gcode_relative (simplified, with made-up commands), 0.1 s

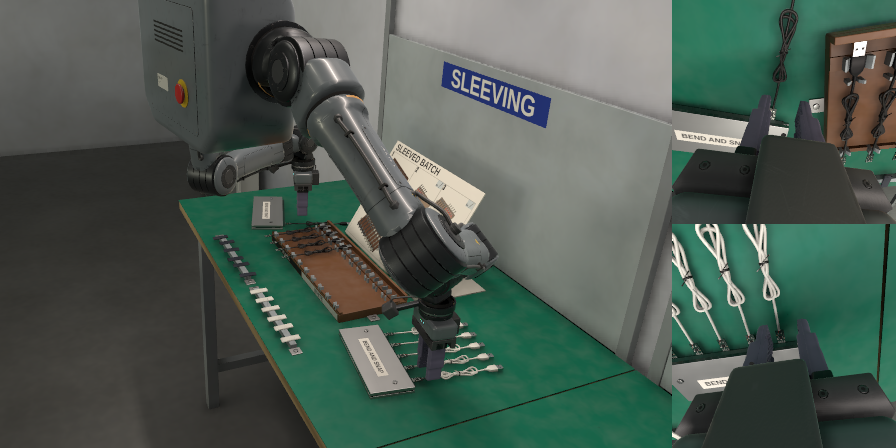R 261 -356 39, 0 0 -100, -30 -95 0, 30. L 421 390 58, 0 -1 -100, -47 -88 1, 30. Base. Camera -497 -1113 809, 52 75 -41, 83 -55 4

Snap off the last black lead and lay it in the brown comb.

T2 G91 G1 X1.3 Y1.1 Z0.5 A0.0 B0.0 C-0.2 S30.2
